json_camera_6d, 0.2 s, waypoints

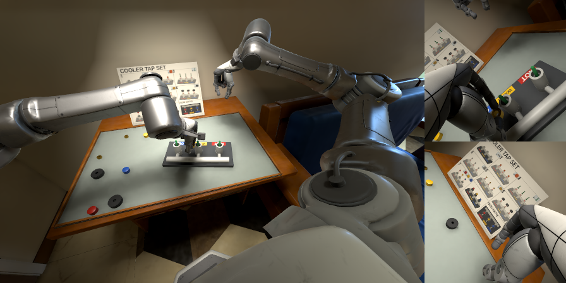R 44 -204 610, 0 71 70, -69 -50 51, 16, tips 15 28 134, 17 74 136, 7 47 80, -11 43 71. L -76 13 538, 0 68 74, -16 73 -67, 6, tips 17 -33 122, 19 -64 124, 7 -47 74, -11 -45 66. Base. Camera 507, 0 -71 -70
{"right": {"position": [0.044, -0.204, 0.610], "rotation": [-0.719, 0.488, -0.494, -0.695, -0.503, 0.514], "gripper": 0.016, "thumb": [0.015, 0.028, 0.134], "index": [0.017, 0.074, 0.136], "middle": [0.007, 0.047, 0.080], "ring": [-0.011, 0.043, 0.071]}, "left": {"position": [-0.076, 0.013, 0.538], "rotation": [0.986, 0.119, -0.113, -0.164, 0.727, -0.667], "gripper": 0.006, "thumb": [0.017, -0.033, 0.122], "index": [0.019, -0.064, 0.124], "middle": [0.007, -0.047, 0.074], "ring": [-0.011, -0.045, 0.066]}, "base": [0.000, 0.000, 0.000]}

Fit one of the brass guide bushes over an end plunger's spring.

{"right": {"position": [0.044, -0.204, 0.610], "rotation": [-0.719, 0.488, -0.495, -0.695, -0.504, 0.513], "gripper": 0.016, "thumb": [0.015, 0.028, 0.134], "index": [0.017, 0.073, 0.135], "middle": [0.007, 0.047, 0.081], "ring": [-0.011, 0.044, 0.071]}, "left": {"position": [-0.027, -0.006, 0.548], "rotation": [0.978, 0.145, -0.148, -0.207, 0.727, -0.655], "gripper": 0.000, "thumb": [0.017, -0.037, 0.121], "index": [0.019, -0.061, 0.123], "middle": [0.007, -0.047, 0.074], "ring": [-0.011, -0.045, 0.066]}, "base": [0.000, 0.000, 0.000]}
